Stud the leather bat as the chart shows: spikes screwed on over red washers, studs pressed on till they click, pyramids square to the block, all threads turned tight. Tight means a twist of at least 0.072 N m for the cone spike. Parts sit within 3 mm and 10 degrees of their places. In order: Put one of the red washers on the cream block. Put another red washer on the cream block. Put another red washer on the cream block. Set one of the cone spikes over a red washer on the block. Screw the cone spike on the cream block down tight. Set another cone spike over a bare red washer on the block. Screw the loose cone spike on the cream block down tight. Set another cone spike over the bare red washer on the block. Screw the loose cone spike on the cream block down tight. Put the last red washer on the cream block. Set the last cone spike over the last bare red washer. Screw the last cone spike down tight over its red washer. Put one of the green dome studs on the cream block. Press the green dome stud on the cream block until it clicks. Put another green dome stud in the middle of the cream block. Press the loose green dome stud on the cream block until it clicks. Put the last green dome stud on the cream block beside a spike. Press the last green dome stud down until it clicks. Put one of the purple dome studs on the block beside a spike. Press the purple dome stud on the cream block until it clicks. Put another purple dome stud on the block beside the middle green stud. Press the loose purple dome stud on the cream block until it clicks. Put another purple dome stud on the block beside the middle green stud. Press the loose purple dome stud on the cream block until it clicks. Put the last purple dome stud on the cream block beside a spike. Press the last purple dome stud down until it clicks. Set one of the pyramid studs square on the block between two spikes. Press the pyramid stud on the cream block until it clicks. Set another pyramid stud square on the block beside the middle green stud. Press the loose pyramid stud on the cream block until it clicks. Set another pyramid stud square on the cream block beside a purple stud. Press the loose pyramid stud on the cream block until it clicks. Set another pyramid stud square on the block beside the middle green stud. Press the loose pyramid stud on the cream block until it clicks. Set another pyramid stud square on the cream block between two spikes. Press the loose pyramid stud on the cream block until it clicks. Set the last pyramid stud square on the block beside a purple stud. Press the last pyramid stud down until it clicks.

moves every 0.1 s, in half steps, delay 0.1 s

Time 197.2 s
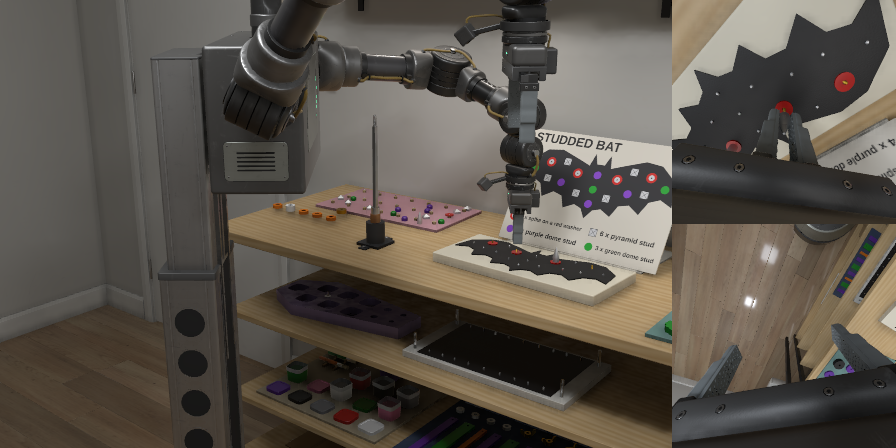C517 R566561555500600500506500600110e504488543 L603659717500600500513500599013e566563757

L500518500
L500512500
L500510500
L499508502
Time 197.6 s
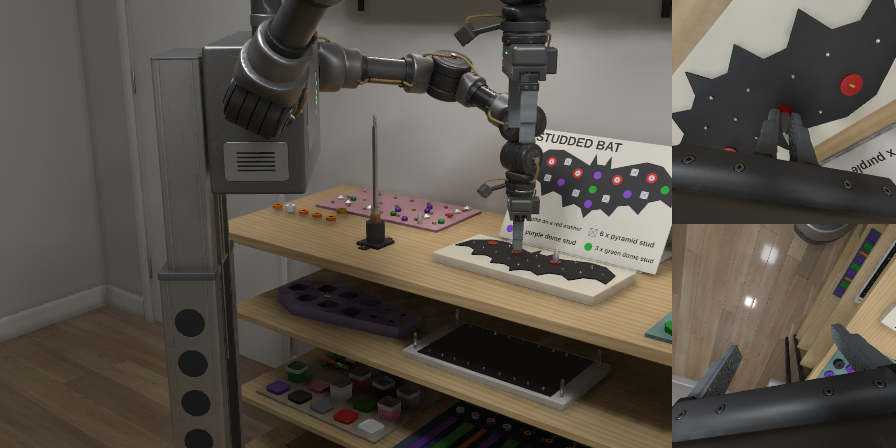C517 R566561555500600500506500600110e504488543 L603662717500600500513500599013e566565757

hold
L500504500
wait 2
L500504500500546500500
L500504500500590500500e505478491
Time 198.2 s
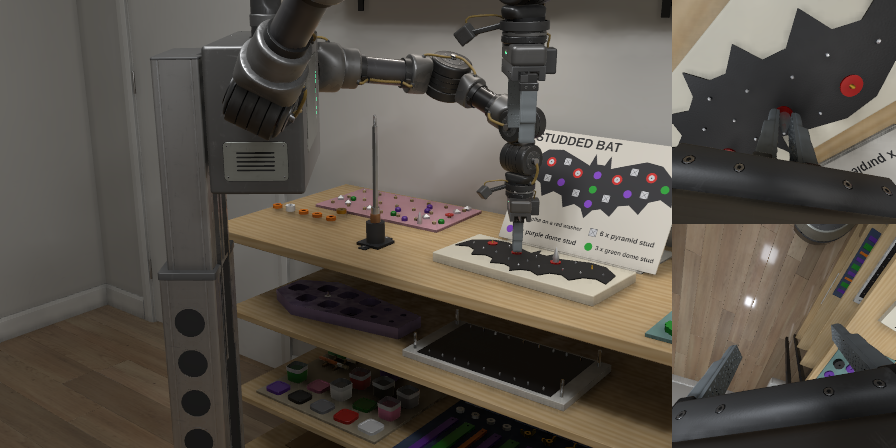C517 R566561555500600500506500600110e504488543 L603662717500600500535500594013e566565756

L500504500500610500500
L500504500500612500500
L500504500500614500500
L500504500500614500500e506474484
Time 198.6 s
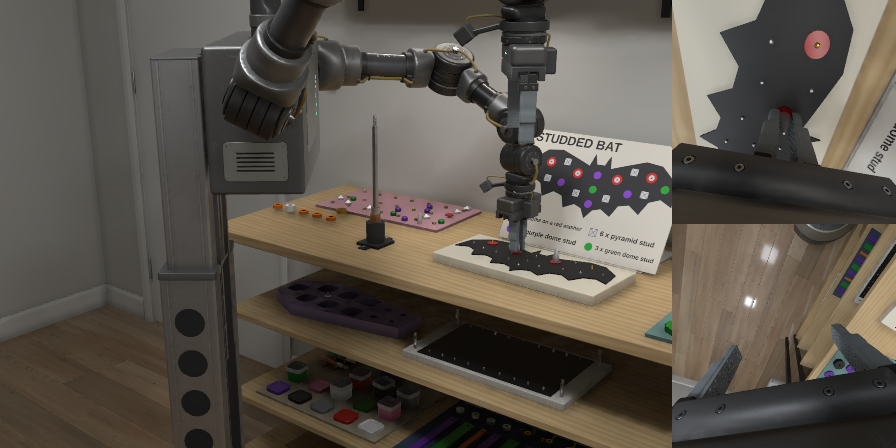C517 R565561555500600500506500600110e504488543 L603662717500600500592500540013e567560754

L500504500501612498500
L502504501501612498500e503486490
L502502501500612500500e498498499
L502502501500614500500e500500500
